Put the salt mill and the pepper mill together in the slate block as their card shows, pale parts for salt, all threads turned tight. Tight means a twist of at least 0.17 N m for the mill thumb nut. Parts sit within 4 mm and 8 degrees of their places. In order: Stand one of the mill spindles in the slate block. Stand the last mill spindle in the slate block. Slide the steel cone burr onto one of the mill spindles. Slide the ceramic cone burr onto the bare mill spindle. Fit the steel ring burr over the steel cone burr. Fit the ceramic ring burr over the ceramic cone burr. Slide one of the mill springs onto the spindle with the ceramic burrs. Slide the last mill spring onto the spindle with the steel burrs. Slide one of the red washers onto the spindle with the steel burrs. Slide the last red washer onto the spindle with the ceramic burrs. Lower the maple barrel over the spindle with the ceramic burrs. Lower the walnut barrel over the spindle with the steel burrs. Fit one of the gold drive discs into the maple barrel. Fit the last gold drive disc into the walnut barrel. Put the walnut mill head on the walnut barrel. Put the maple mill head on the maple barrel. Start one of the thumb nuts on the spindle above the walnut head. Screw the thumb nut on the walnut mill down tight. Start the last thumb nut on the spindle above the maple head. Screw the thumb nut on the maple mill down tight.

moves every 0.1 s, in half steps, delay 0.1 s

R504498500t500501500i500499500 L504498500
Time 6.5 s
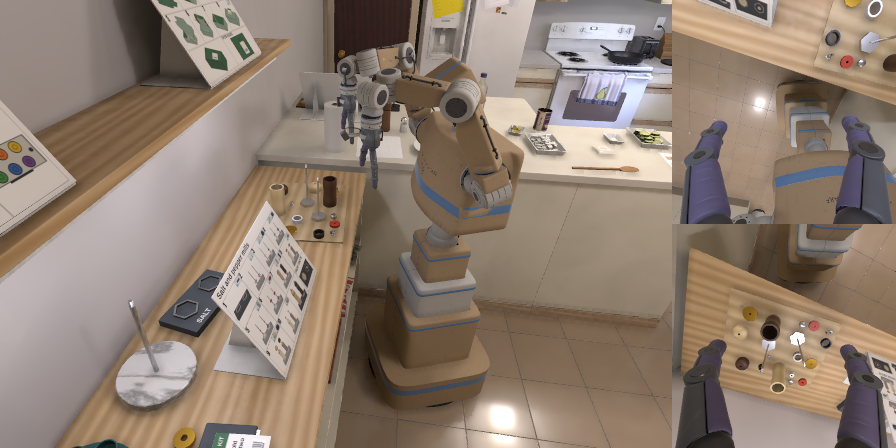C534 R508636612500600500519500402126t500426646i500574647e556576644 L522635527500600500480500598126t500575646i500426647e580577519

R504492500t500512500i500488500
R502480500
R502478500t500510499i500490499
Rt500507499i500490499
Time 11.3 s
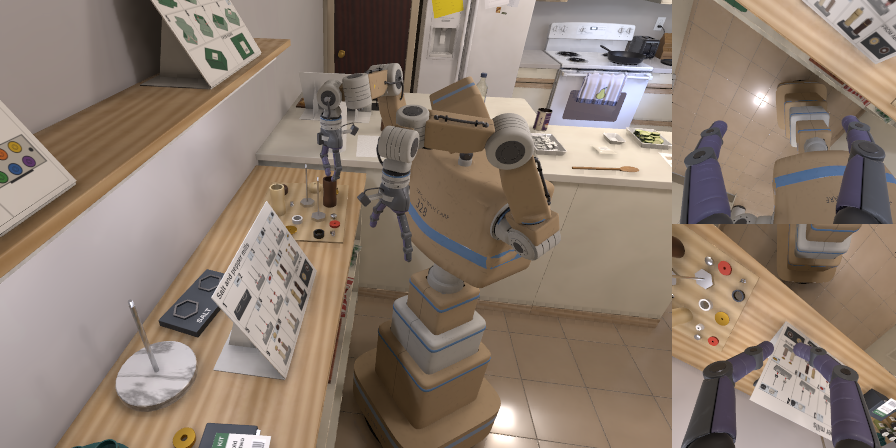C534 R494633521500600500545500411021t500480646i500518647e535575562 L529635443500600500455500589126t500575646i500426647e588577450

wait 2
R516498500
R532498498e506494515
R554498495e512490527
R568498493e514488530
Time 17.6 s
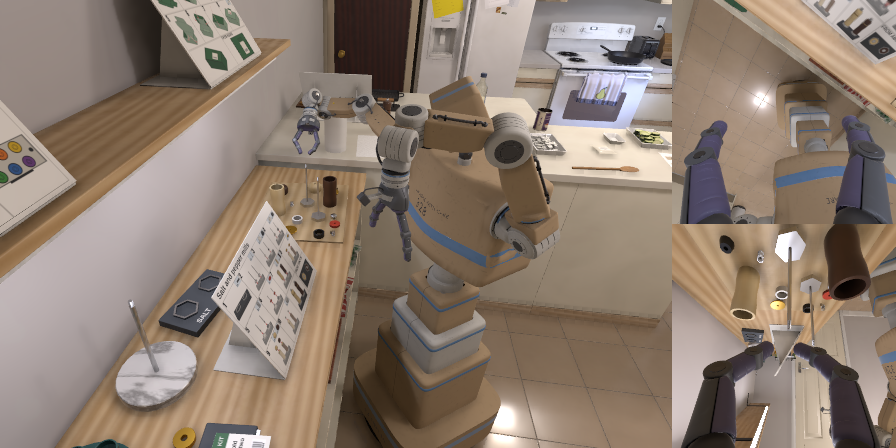C534 R467665627493568427599500490022t500480646i500519647e528624645 L529635443500600500455500589126t500575646i500426647e588577450

R500608498522468501500
R502606498520470501500
R502606498518474502500
R502598498514480502500
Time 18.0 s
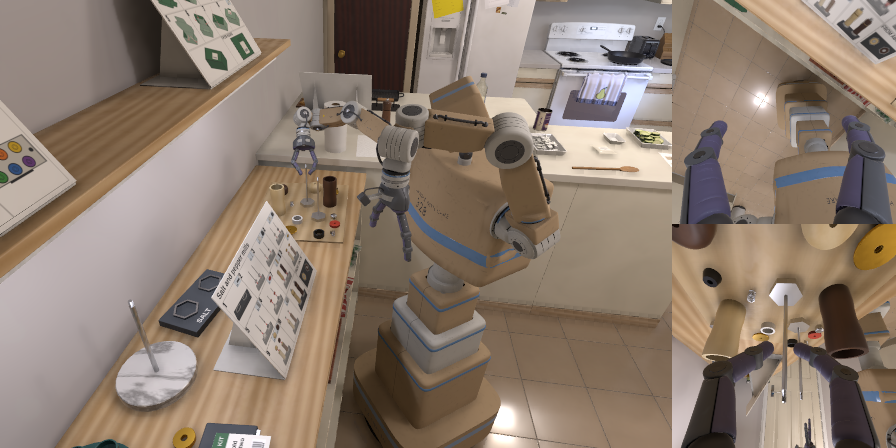C534 R466688627509577437599499513022t500480646i500519647e518629640 L529635443500600500455500589126t500575646i500426647e588577450

R504578497510490503500
R504556499506496503500
R504526499
R504506499
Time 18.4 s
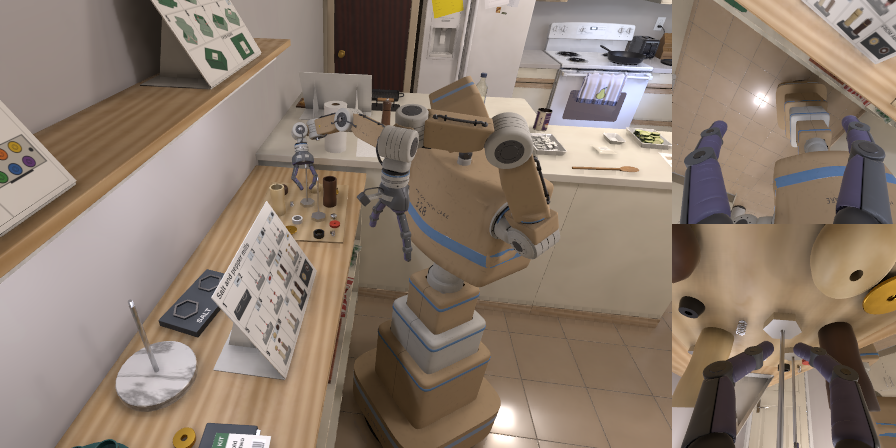C534 R466703627513580442598499520022t500480646i500519647e512633636 L529635443500600500455500589126t500575646i500426647e588577450

hold
hold
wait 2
R503494496
R505492493
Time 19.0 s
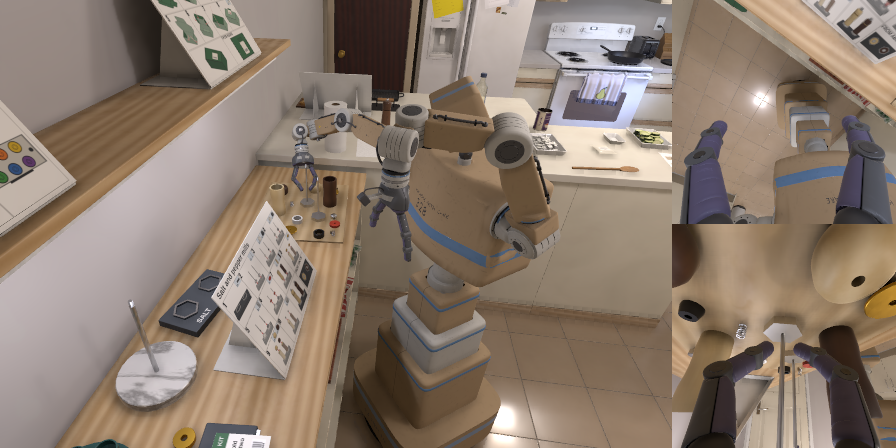C534 R466704627512581442598500520022t500480646i500519647e511633636 L529635443500600500455500589126t500575646i500426647e588577450

hold
hold
hold
R507504489
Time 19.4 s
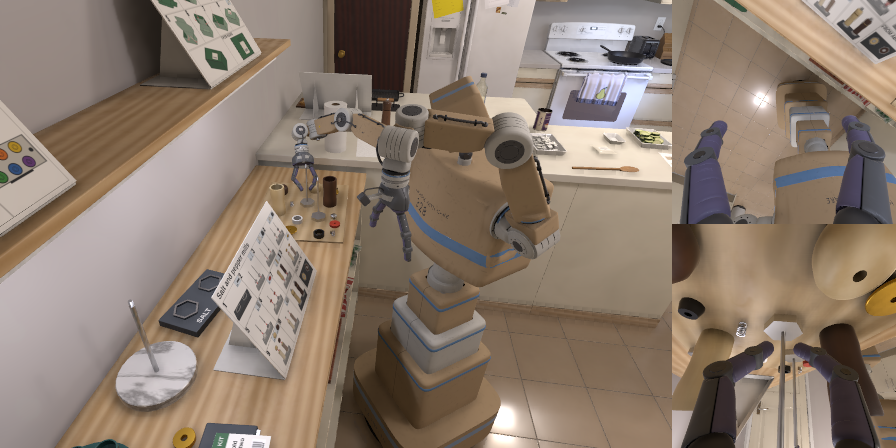C534 R466703627512581442598500520022t500480646i500519647e511632636 L529635443500600500455500589126t500575646i500426647e588577450

R509514479
R510518470
R510516466
R510512470
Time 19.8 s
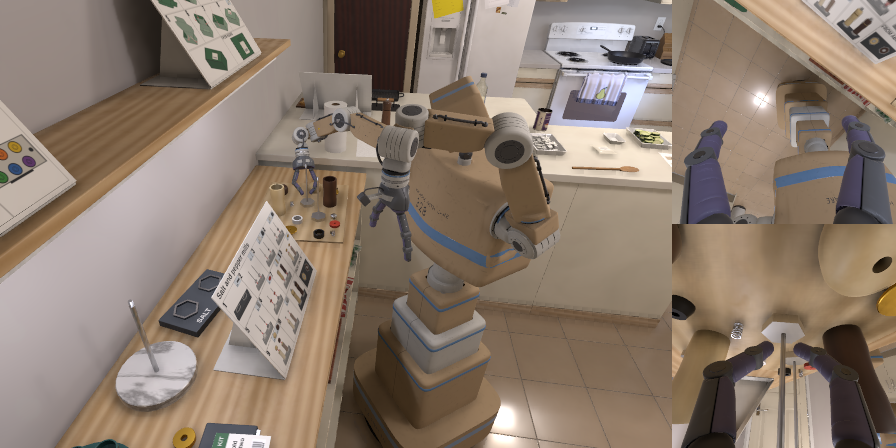C534 R467707622512581442598500520022t500480646i500519647e509631634 L529635443500600500455500589126t500575646i500426647e588577450

R509508479
hold
hold
hold
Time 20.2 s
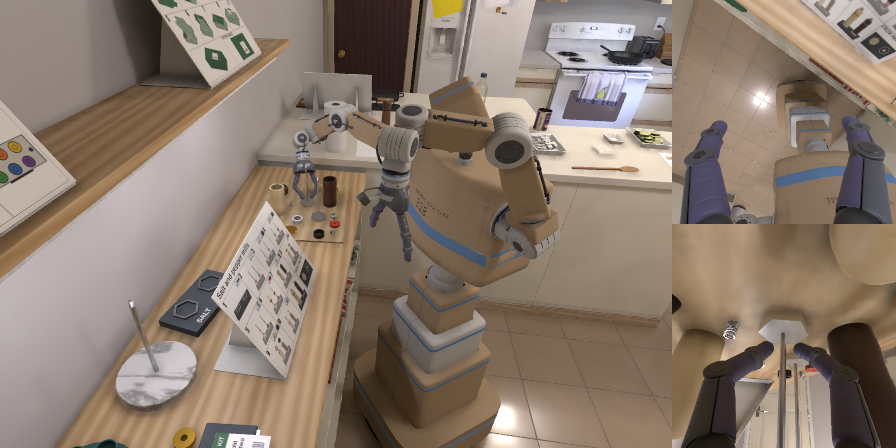C534 R468709619512581442598500520022t500480646i500519647e507629630 L529635443500600500455500589126t500575646i500426647e588577450

Rt500505500i500495500
hold
Rt500505500i500495500
R504496497t500505500i500495500
Rt500505500i500495500
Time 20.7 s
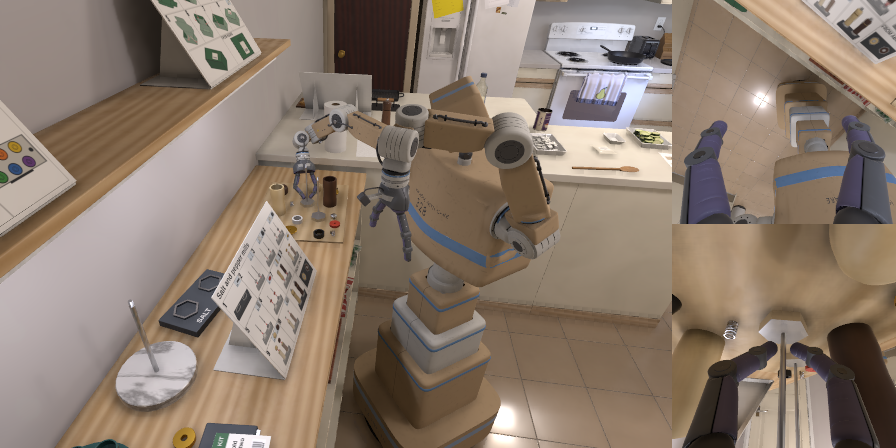C534 R468709619512581442598500520012t500485646i500514647e507629631 L529635443500600500455500589126t500575646i500426647e588577450

Rt500505500i500495500
Rt500505500i500495500
R506496497t500501500i500499500
Rt500503498i500494497
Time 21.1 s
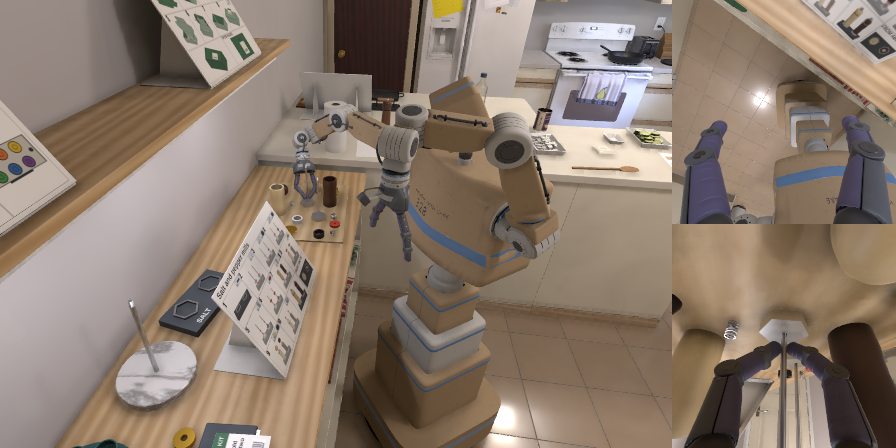C534 R468709619512581442598500520004t500490647i500510647e507629631 L529635443500600500455500589126t500575646i500426647e588577450

Rt500507496i500489494
Rt500509496i500487494
hold
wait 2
R504484497
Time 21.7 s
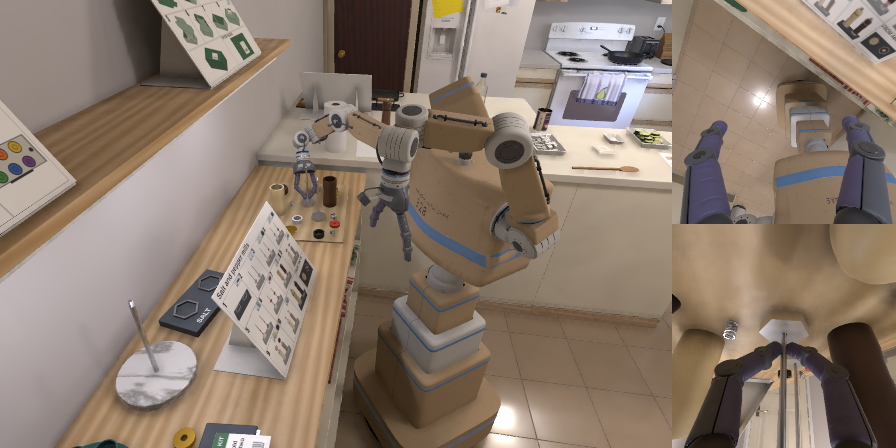C534 R468709619512581442598500520002t500490646i500509646e507629630 L529635443500600500455500589126t500575646i500426647e588577450

R504472497
R504456499
R506440499
R506420497
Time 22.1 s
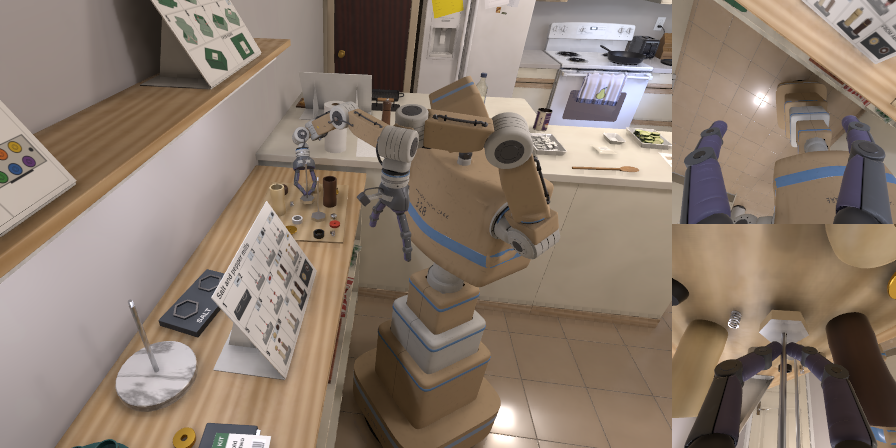C534 R468703619512581442598500520002t500490646i500509646e507626631 L529635443500600500455500589126t500575646i500426647e588577450

R505406495
R505396495
R504394497
R504392497
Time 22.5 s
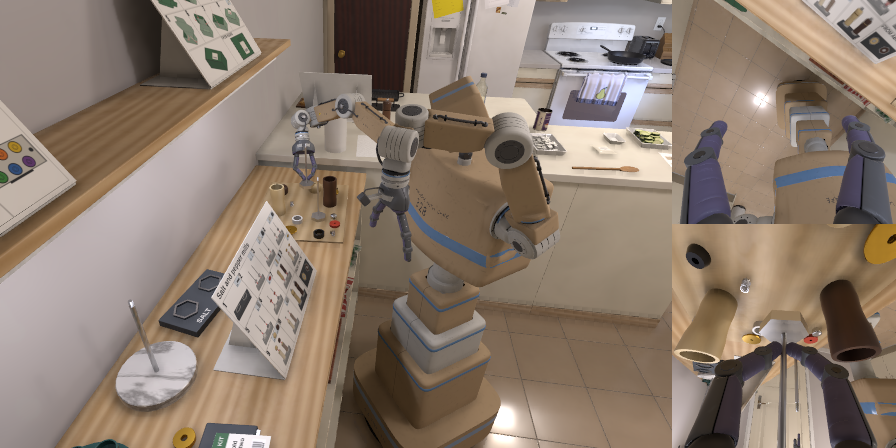C534 R468684619511581443598500519002t500490646i500509646e512617632 L529635443500600500455500589126t500575646i500426647e588577450

R506396497
R506404497
R506418497
R504438497
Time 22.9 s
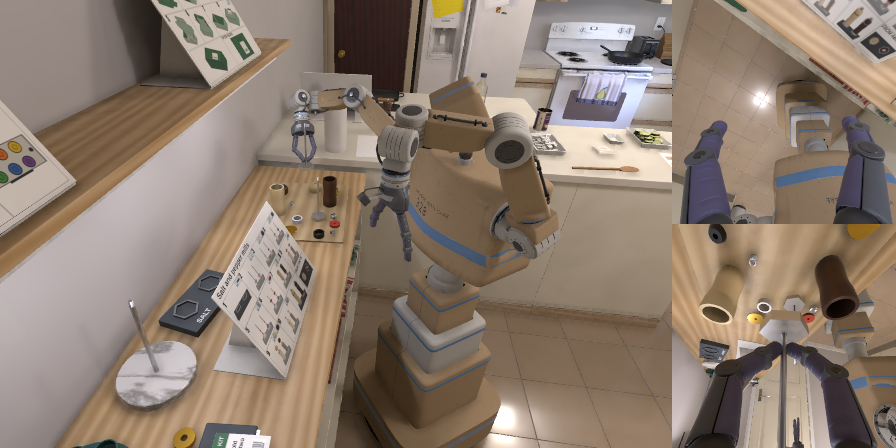C534 R468664619511581443598500519002t500490646i500509646e520611634 L529635443500600500455500589126t500575646i500426647e588577450

R504454497
R504476497
hold
R504496497
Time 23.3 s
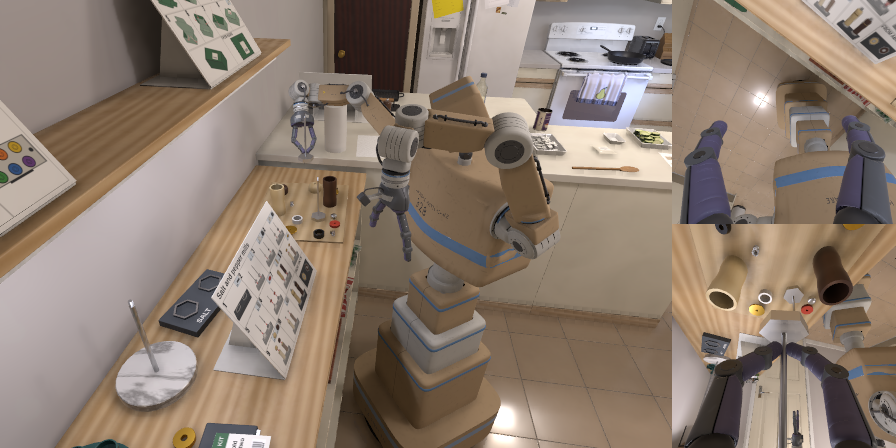C534 R468657619512581442598500520002t500490646i500509646e522609635 L529635443500600500455500589126t500575646i500426647e588577450

hold
B501501501
B503504511
B508510527
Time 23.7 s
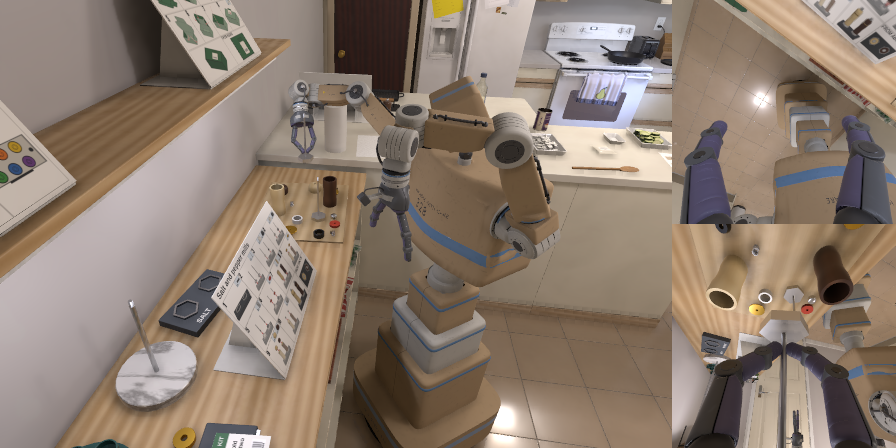C534 R467657618512581442598500520002t500490646i500509646e521609635 L529635443500600500455500589126t500575646i500426647e588577450

B513517544
B516522557
B517524564
B517523562
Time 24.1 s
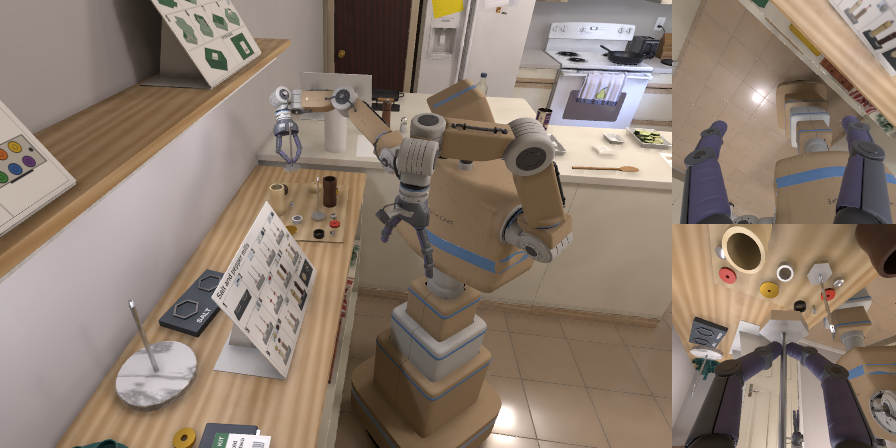C534 R454657591520581445595499533002t500490646i500509646e508609618 L538635425500600500443500582126t500575646i500426647e594577441

B515520552
B510513534
B506506518
B507503516
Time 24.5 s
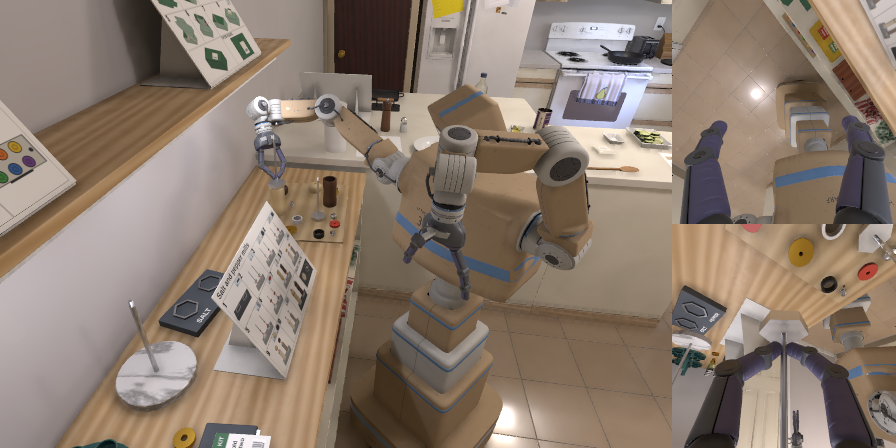C534 R445657564527581448590499545002t500490646i500509646e494610595 L550635410500600500433500574126t500575646i500426647e605577433

B514503528
B522505546
B528507558
B531508563
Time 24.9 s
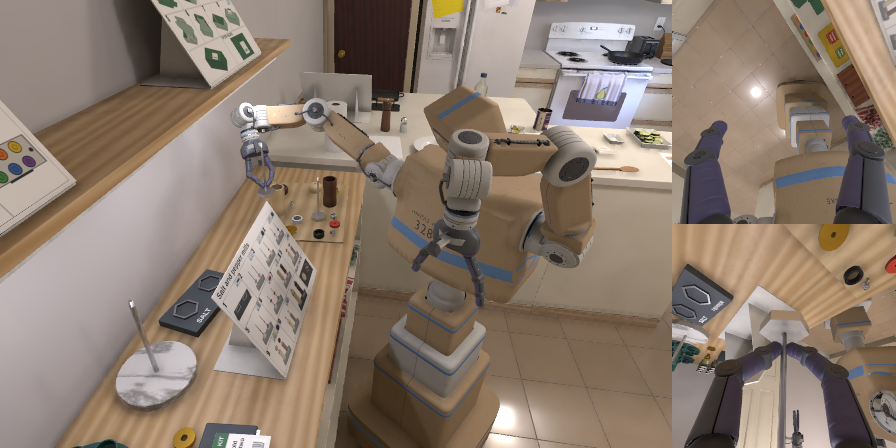C534 R436657545531581450585500553002t500490646i500509646e483609582 L555635402500600500427500568126t500575646i500426647e607577429

B530507560
B524506549
B516504533
hold
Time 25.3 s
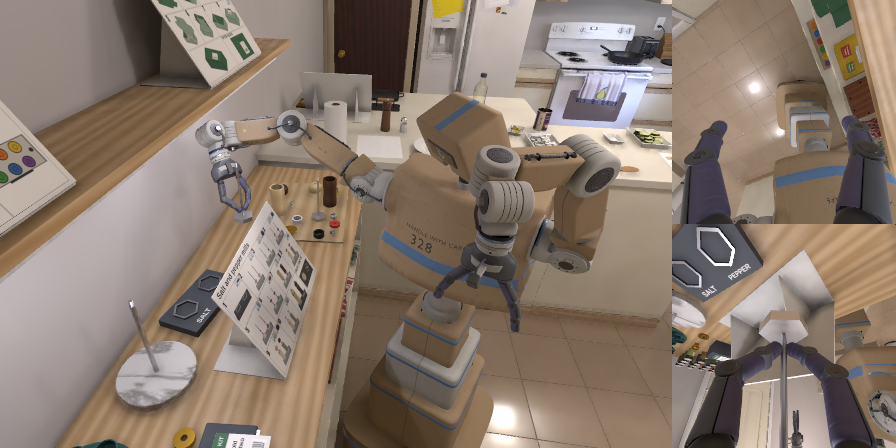C534 R426657510539581456576499565002t500490646i500509646e466609553 L565635387500600500417500556126t500575646i500426647e613577422

hold
hold
hold
hold
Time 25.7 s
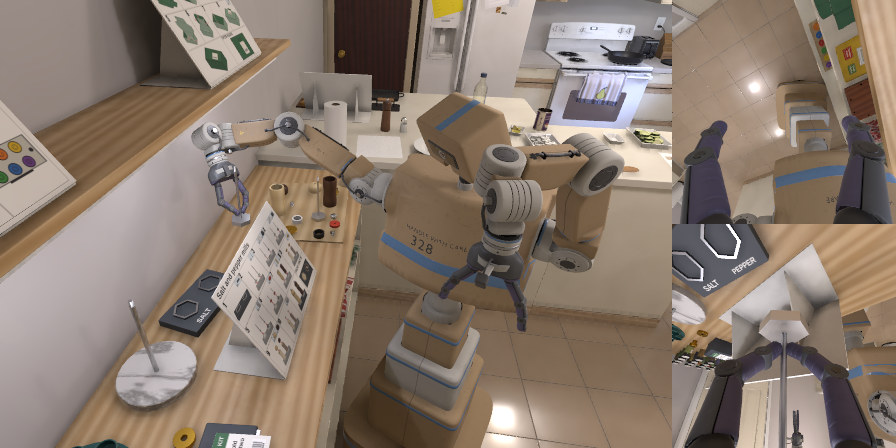C534 R425657508539581456575500566002t500490646i500509646e464610548 L566635387500600500416500555126t500575646i500426647e614577421

hold
hold
hold
R496500490
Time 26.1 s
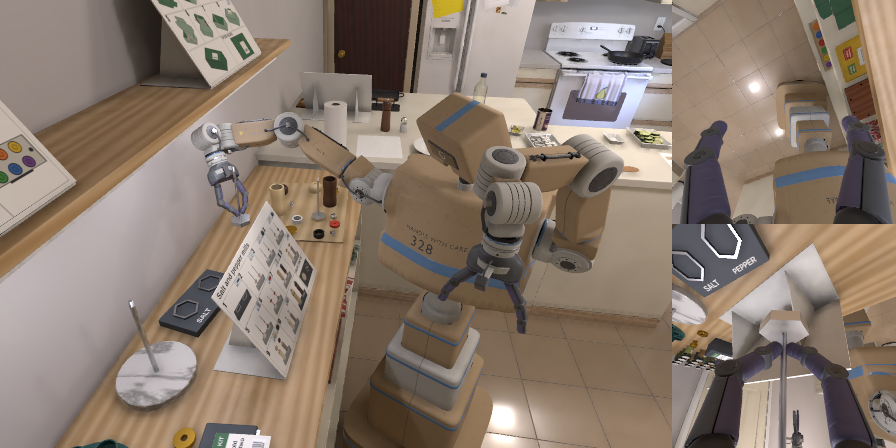C534 R425657507539581456575500566002t500490646i500509646e464609548 L566635386500600500416500555126t500575646i500426647e614577421

R484506476
R473512461499504502500
R462514450499512502500
R452518437499524502500
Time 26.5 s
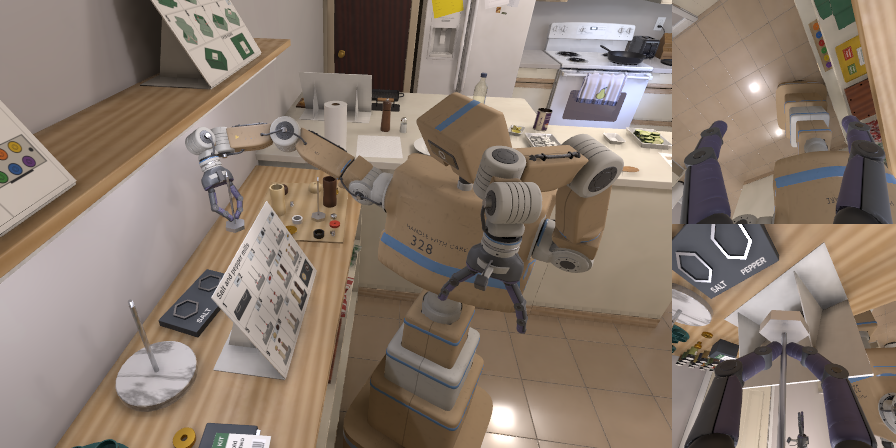C534 R420659501538581455576500565002t500490646i500509646e461611544 L566635386500600500416500555126t500575646i500426647e614577421

R444524425499534502500
R437526418499544502500
R435526415499550502500
R434526414499556502500
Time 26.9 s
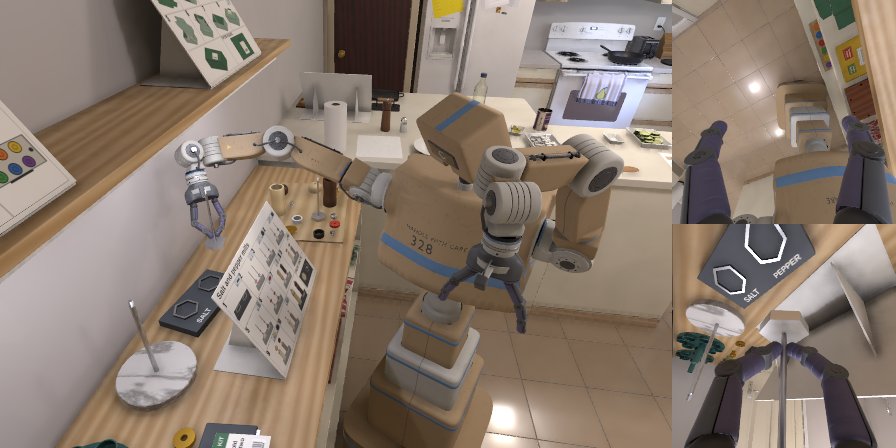C534 R408665486527581448590499545002t500490646i500509646e457615535 L566635386500600500416500555126t500575646i500426647e614577421

R437528416499556502500
R440536419498558504500
R444546425498556504500
R462568445501552503500
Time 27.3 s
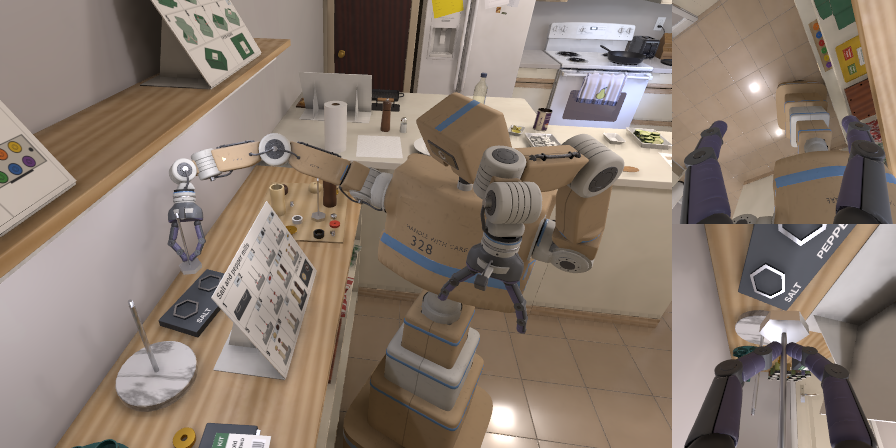C534 R394673468505581441600499507002t500490646i500509646e455616525 L566635386500600500416500555126t500575646i500426647e614577421

R482586471501546503500
R496588490499536502500
R503574499499526502500
R506556502499516502500
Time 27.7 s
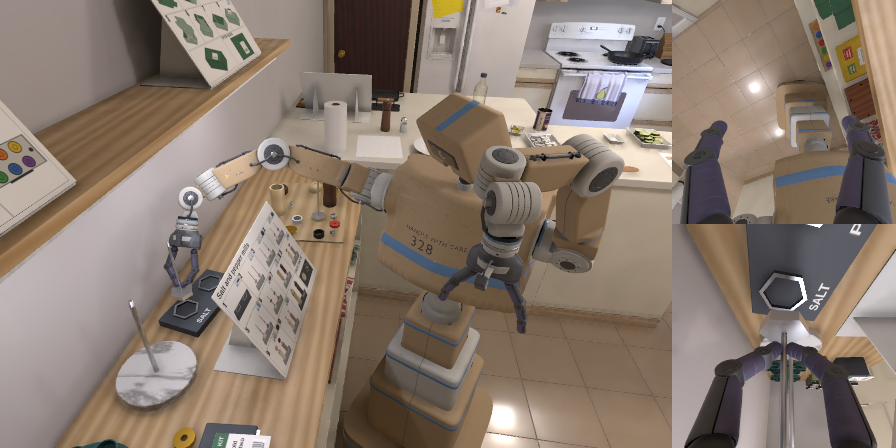C534 R389690462489581442598499480002t500490646i500509646e454616520 L566635386500600500416500555126t500575646i500426647e614577421

R506540502
R504518502499504502500
R504504502
hold
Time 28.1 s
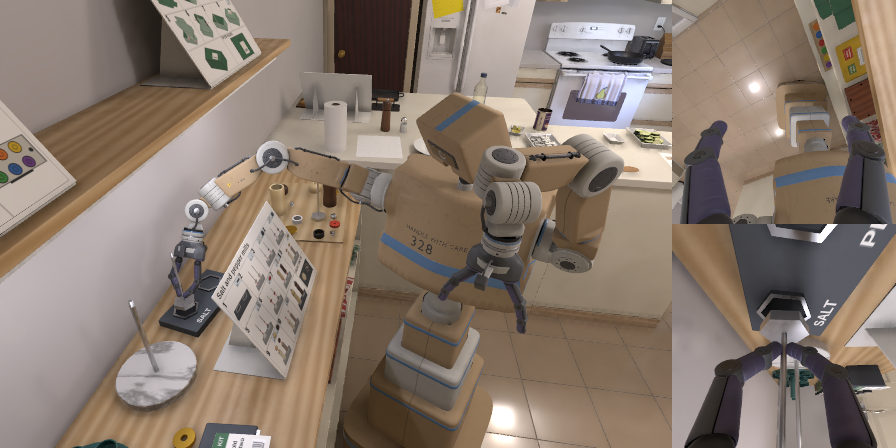C534 R389698462485581443597500474002t500490646i500509646e453618520 L566635386500600500416500555126t500575646i500426647e614577421

hold
R504498500500502500500
R505502498500506500500
R505504498500510500500
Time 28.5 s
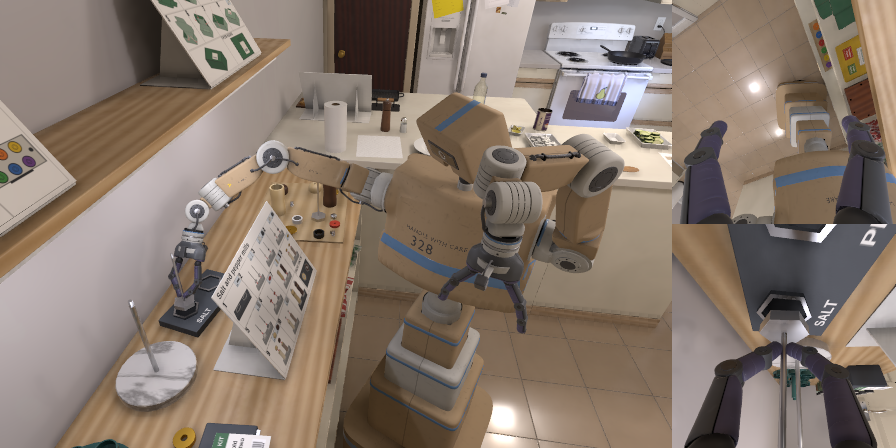C534 R389699462484581443596500473002t500490646i500509646e453618520 L566635386500600500416500555126t500575646i500426647e614577421

R504504500501512503500
R504506500
R504510500500504500500
R504512502
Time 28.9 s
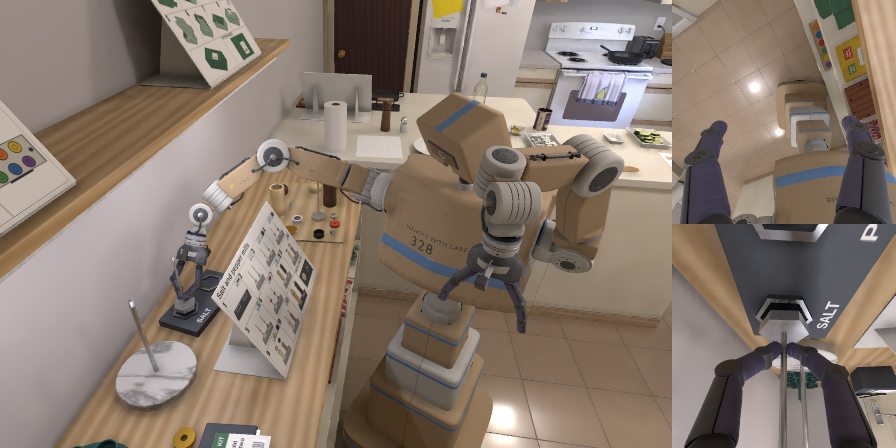C534 R389701462480581445594501467002t500490646i500509646e454617519 L566635386500600500416500555126t500575646i500426647e614577421

R504510502
R504510502
R504508502
R504504502
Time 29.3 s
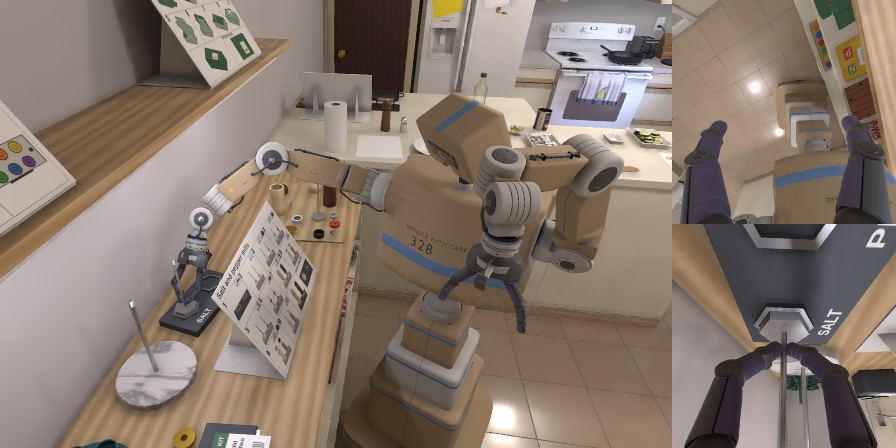C534 R389704462480581445594500466002t500490646i500509646e453619519 L566635386500600500416500555126t500575646i500426647e614577421

hold
hold
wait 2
R506496500500502500500t500505498i500494498
Rt500499500i500499500
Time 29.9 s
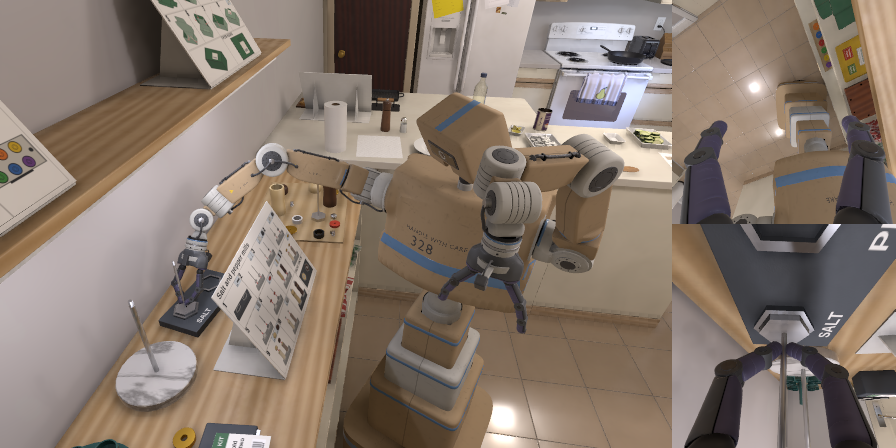C534 R389705462480581444594500466002t500490646i500509646e453620519 L566635386500600500416500555126t500575646i500426647e614577421

Rt500498500i500502500
R503496503t500496500i500504500
R506492511t500492500i500510500
R512488524500498500500t500492500e506488507
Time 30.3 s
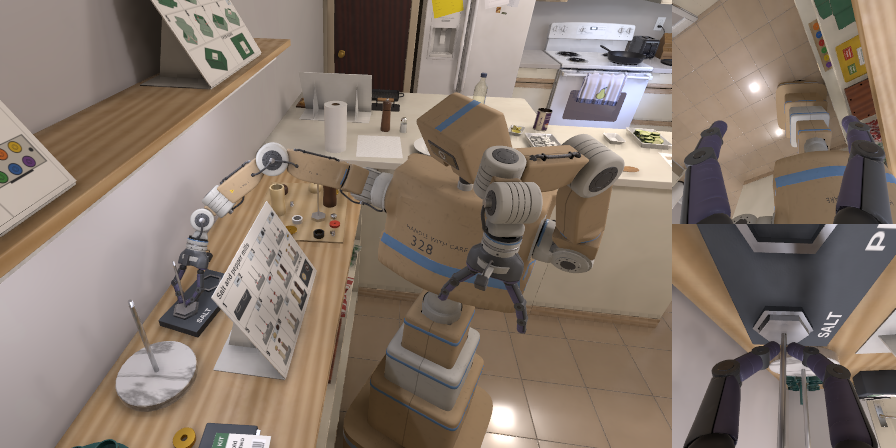C534 R389705462480581445594500466008t500487646i500512646e453620519 L566635386500600500416500555126t500575646i500426647e614577421

R523482544500496500500t500495500i500506500
R534480564502492501500
R547484580504482500500
R556492590510472497500
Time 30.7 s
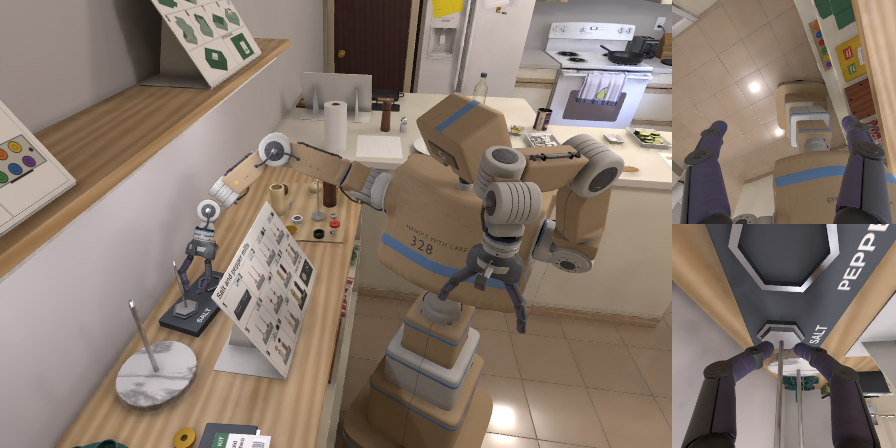C534 R394702472481581444595501469022t500480646i500519647e455614524 L566635386500600500416500555126t500575646i500426647e614577421

R563496595517462496500
R561496592524458495500
R559496587529454497500
R560496585533452498500e512470466
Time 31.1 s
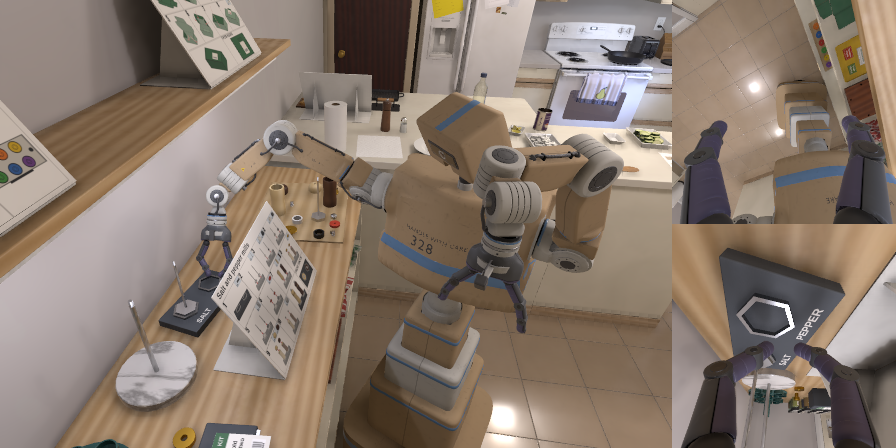C534 R406702491497588452600501494022t500480646i500519647e459608531 L566635386500600500416500555126t500575646i500426647e614577421

R558496580533452503500e513468451
R556496579534452506500e515468441
R559496583534448507500e519468439
R561496583531444508500e522468451
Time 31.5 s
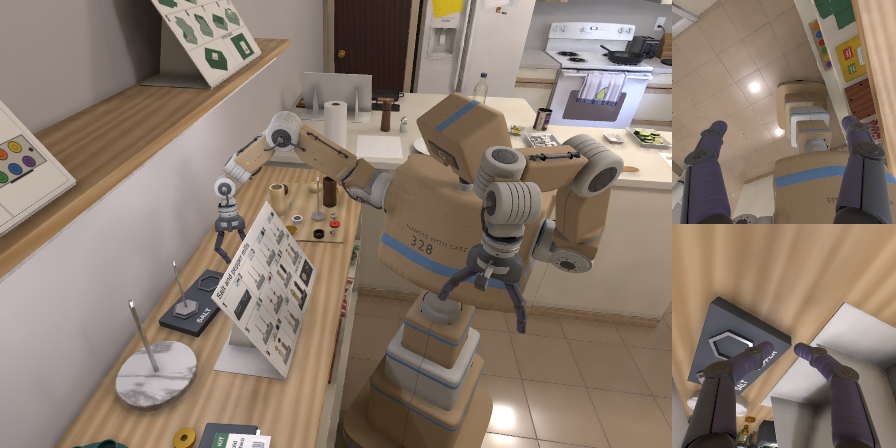C534 R417702508506596474596502527022t500480646i500519647e462600523 L566635386500600500416500555126t500575646i500426647e614577421

R563498589526442511500e525468476
R564498591520440510500e529466514
R566498596511438505500e526472543
R564498596503436499500e521482559
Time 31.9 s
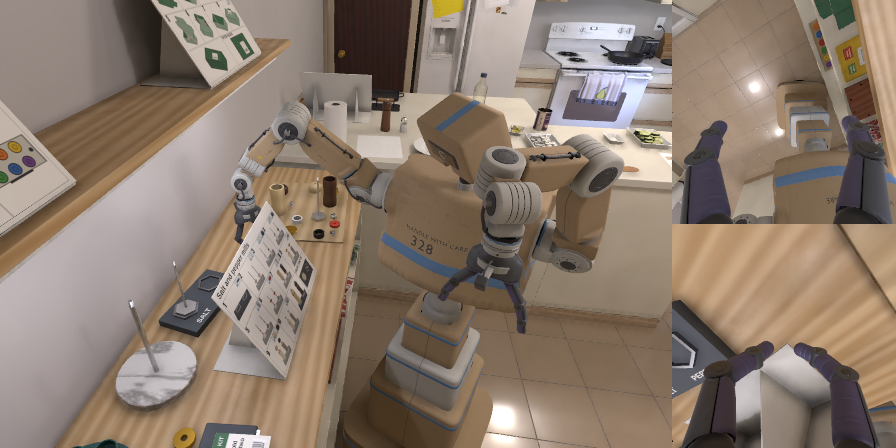C534 R430702527505600491577502563022t500480646i500519647e468593519 L566635386500600500416500555126t500575646i500426647e614577421

R564498596497438490500e509496556
R564500596493438484500
R562498597491440479500
R561500594491444475500
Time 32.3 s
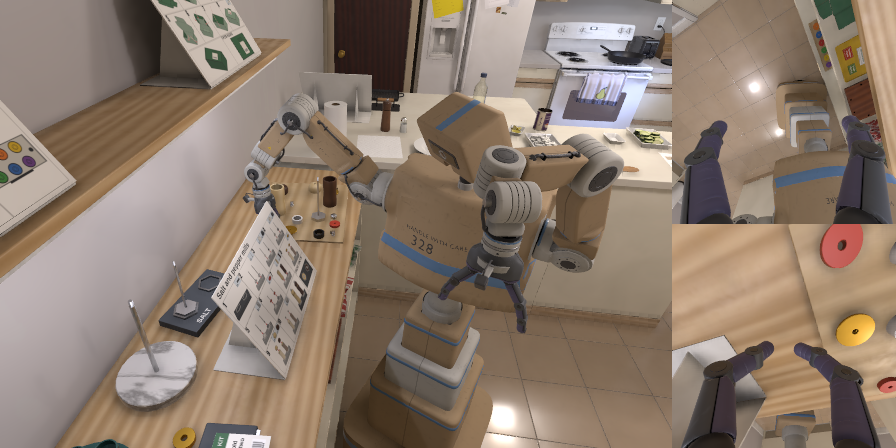C534 R442703546515599492543500590022t500480646i500519647e471591530 L566635386500600500416500555126t500575646i500426647e613577421

R560500596494446474500
R561500594495450474500
R563498595498452478500
R563498593501456483500
